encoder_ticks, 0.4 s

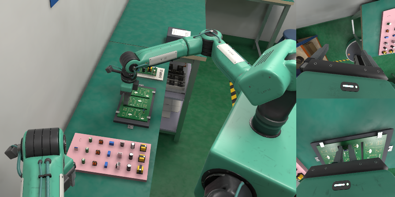R joints 89 45 -97 99 -92 82 32, 604 -233 36, 1 0 -100, 37 -93 0, 19. L joints 108 75 -89 122 104 -103 49, 439 376 223, 0 0 -100, 0 -100 0, 110. Torso joints 545. Camera 109 632 915, 31 -69 -65, -86 -49 11
3059,2558,942,3170,997,2980,2414,19,3278,2905,1041,3440,3234,872,2603,110,545

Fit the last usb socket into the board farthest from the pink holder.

3070,2560,948,3173,1005,2992,2414,19,3278,2906,1041,3440,3234,872,2603,110,545
